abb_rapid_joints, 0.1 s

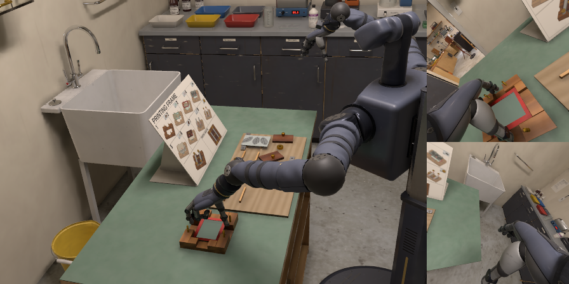R joints 97 53 -63 107 -106 97 -132, 537 -246 293, 0 0 -100, 100 0 0, 96, tips 15 -12 123, 21 106 124, 4 106 125, -13 107 122, -28 104 102. L joints 66 124 -88 126 57 -42 55, 295 566 51, -2 2 -100, -83 -55 0, 95, tips 14 8 124, 24 -102 125, 7 -102 125, -10 -40 66, -22 -40 59. Torso joints 656. Base. Camera -607 1228 966, 68 -54 -50, -65 -75 -8
T_ROB_R: MoveAbsJ [96.8,53.5,-62.7,107.2,-106.1,97.2,-131.5], vmax, fine, tool0;
T_ROB_R: g_MoveTo 96.0;
T_ROB_R: Set_thumb [14.9,-12.0,123.1];
T_ROB_R: Set_index [21.1,105.6,124.2];
T_ROB_R: Set_middle [3.9,106.3,125.3];
T_ROB_R: Set_ring [-12.5,106.7,121.6];
T_ROB_R: Set_little [-28.1,104.3,102.2];
T_ROB_L: MoveAbsJ [66.0,124.2,-88.2,126.3,57.1,-41.7,55.3], vmax, fine, tool0;
T_ROB_L: g_MoveTo 95.3;
T_ROB_L: Set_thumb [14.5,8.4,124.1];
T_ROB_L: Set_index [23.7,-102.1,125.2];
T_ROB_L: Set_middle [6.8,-101.7,125.2];
T_ROB_L: Set_ring [-9.6,-40.1,65.5];
T_ROB_L: Set_little [-21.9,-40.1,58.7];
Set_torso [655.8];
Set_base [0.0,0.0,0.0];

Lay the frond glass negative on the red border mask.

T_ROB_R: MoveAbsJ [96.7,53.4,-62.8,107.2,-106.2,97.1,-131.5], vmax, fine, tool0;
T_ROB_L: MoveAbsJ [66.4,124.4,-83.5,128.3,62.1,-44.8,51.1], vmax, fine, tool0;
T_ROB_L: g_MoveTo 95.1;
T_ROB_L: Set_thumb [14.5,9.3,124.1];
T_ROB_L: Set_index [23.7,-102.2,125.2];
T_ROB_L: Set_ring [-9.6,-40.2,65.3];
T_ROB_L: Set_little [-21.4,-39.7,59.0];
